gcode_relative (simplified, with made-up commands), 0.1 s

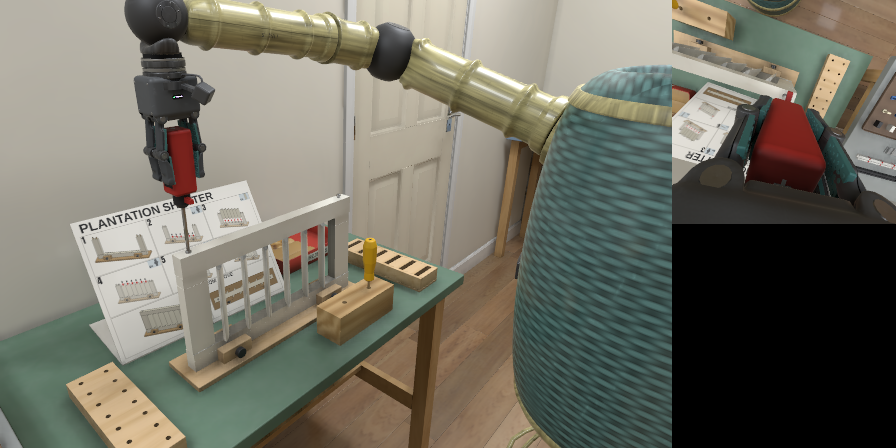R 723 183 413, 0 -1 -100, 17 99 -1, 42. Base. Camera 113 673 623, 48 -78 -39, -85 -53 0

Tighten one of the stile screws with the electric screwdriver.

G91 G1 X0.0 Y0.0 Z0.0 A0.0 B0.0 C0.0 S31.8
